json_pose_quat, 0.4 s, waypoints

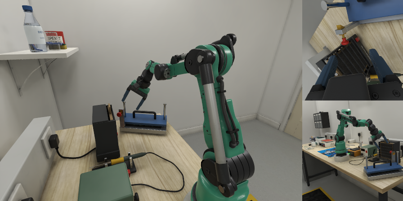R 363 -229 935, 48 14 -86, -83 -25 -50, 60. Camera 40 256 1184, 40 -84 -38, -90 -43 0
{"arm": {"position": [0.363, -0.229, 0.935], "rotation": [0.209, -0.774, 0.577, -0.156], "gripper": 0.060}}

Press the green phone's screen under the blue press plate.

{"done": true}
